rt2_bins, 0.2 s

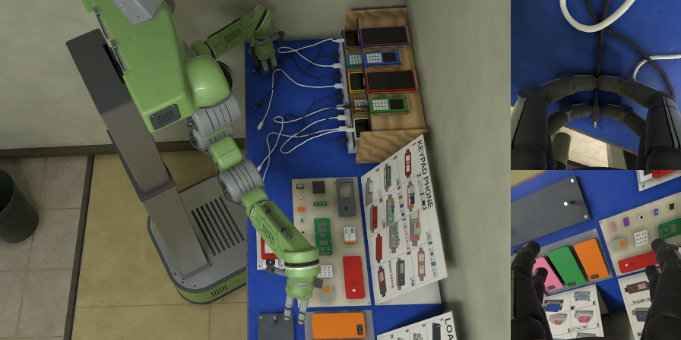R 97 -601 1006, 0 0 -100, 70 71 0, 126, tips 18 -74 147, 18 74 147, -18 74 147, -18 -74 147. L 429 248 798, 1 0 -100, 4 -100 0, 0, tips 18 8 131, 18 -7 131, -18 -12 130, -18 13 130. Base. Camera -124 -968 2527, 17 44 -88, 88 -47 -6

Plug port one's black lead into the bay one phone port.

0 128 128 128 128 128 128 0 128 128 128 128 128 128 128 128 128 128 128 128 128 128 128 128 128 128 255 128 126 125 128 131 124 128 134 125 128 122 125 128 128 128
